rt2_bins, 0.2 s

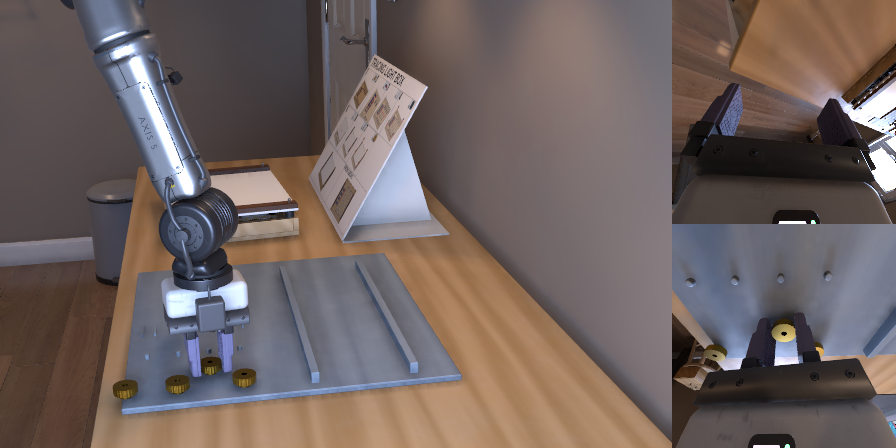R 161 -670 26, 0 0 -100, 99 14 0, 26. L 59 387 114, 15 -31 -94, 42 -84 34, 94. Base. Camera 167 -1682 521, 14 94 -31, 99 -16 -3

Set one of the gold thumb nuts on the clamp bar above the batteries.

0 128 128 142 128 128 128 255 128 128 128 128 128 128 0 128 128 128
